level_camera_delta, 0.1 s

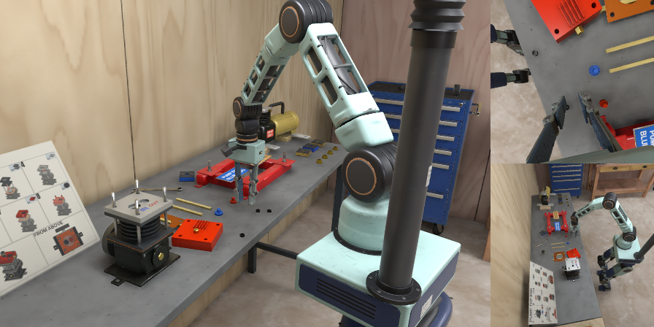R 10 543 1201, 0 100 1, -87 -1 50, 30. Base. Camera 605, 1 34 94, 100 -2 0

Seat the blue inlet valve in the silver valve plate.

R475500500 B500500500
